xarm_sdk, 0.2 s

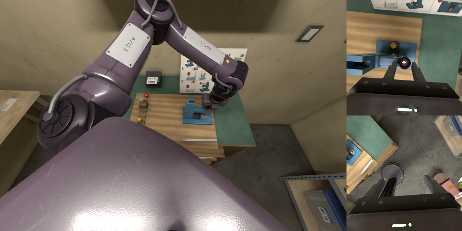R 416 -299 423, 0 0 -100, 0 -100 0, 110. L 516 130 154, 22 17 -96, 60 -80 0, 40. Base. Head 40 59. Camera 108 42 685, 39 33 -86, 64 -77 0
right.set_servo_cartesian([415.8, -299.1, 423.1, -179.9, 0.1, 0.0])
right.set_gripper_position(850)
left.set_servo_cartesian([516.3, 130.3, 153.7, -179.8, -15.8, 37.1])
left.set_gripper_position(312)
base.move(0.0, 0.0, 0.0)
head.move(40.0, 59.4)

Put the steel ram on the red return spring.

right.set_servo_cartesian([415.6, -299.1, 423.1, -179.9, 0.0, 0.0])
left.set_servo_cartesian([515.3, 131.3, 169.7, -180.0, -15.8, 36.7])
left.set_gripper_position(373)
base.move(0.0, 0.1, 0.0)
